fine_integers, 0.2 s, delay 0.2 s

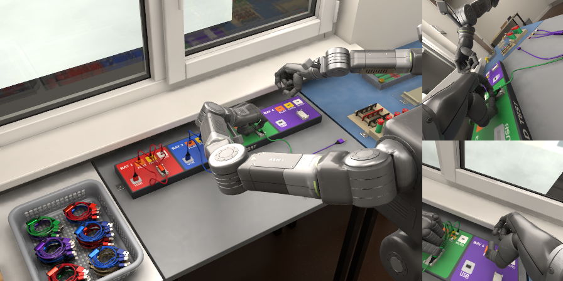R 638 -37 107, 13 40 -91, 99 0 14, 5, tips 18 32 107, 18 62 108, 7 43 75, -10 40 66, -22 39 60. L 592 92 37, 16 -40 -90, 1 92 -40, 0, tips 17 -40 103, 21 -52 105, 6 -46 60, -10 -44 54, -22 -43 49. Base. Camera -456 890 1160, 64 -39 -67, -52 -86 0
63808,-3729,10737,-20151,-20734,-5742,530,1772,3226,10654,1823,6188,10809,665,4323,7457,-997,4009,6580,-2164,3923,5984,59202,9241,3746,-413,29161,-6091,0,1710,-3952,10350,2082,-5204,10519,630,-4552,6010,-995,-4362,5433,-2225,-4266,4918,0,0,0

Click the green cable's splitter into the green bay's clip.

63793,-3717,10742,-20145,-20729,-5744,505,1758,3216,10658,1817,6202,10816,664,4324,7467,-998,4011,6586,-2142,3924,5993,58840,8997,3563,28,30843,-3957,0,2124,-6144,8706,2470,-3332,8971,630,-4452,6610,-995,-4162,5833,-2125,-4066,5318,0,5,-1
